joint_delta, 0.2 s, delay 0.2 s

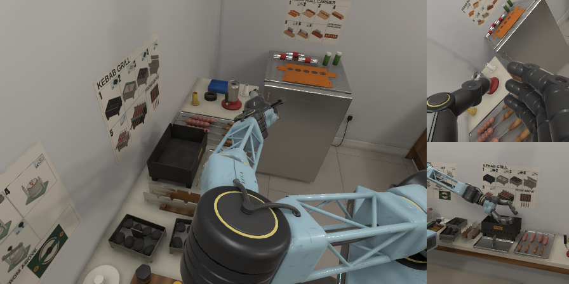R joints -52 72 -81 135 -39 2 -98, 538 -337 1114, 13 -94 -31, -67 15 -73, 23, tips 0 -24 176, 30 22 178, 0 22 178, -30 22 178. Torso joints 555. Base. Camera 350 505 1658, 31 -68 -66, -89 -45 4

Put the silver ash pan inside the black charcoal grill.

R554422558485511545677499t500500500i500500499m500500499r500500499 B500500500
